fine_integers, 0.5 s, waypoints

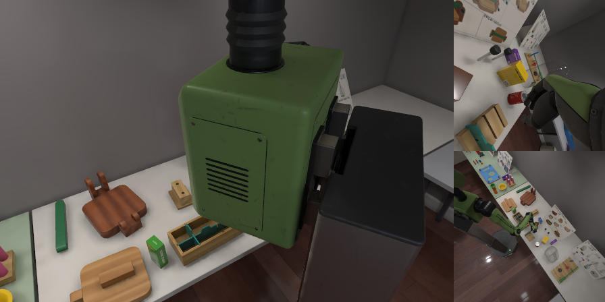R 205 -501 920, -51 6 -86, -22 -97 6, 18, tips 15 30 124, 23 63 125, 6 63 125, -10 40 66. Base. Camera -82 326 1668, 38 -71 -59, -89 -45 -3
20495,-50067,92045,-30013,3675,8450,1798,1507,3025,12431,2339,6346,12535,629,6300,12513,-1006,4003,6550,0,0,0

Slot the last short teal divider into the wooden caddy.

16904,-42911,84194,-29030,7275,6873,1837,1519,2977,12431,2338,6351,12534,627,6304,12510,-1008,3995,6498,2,0,4
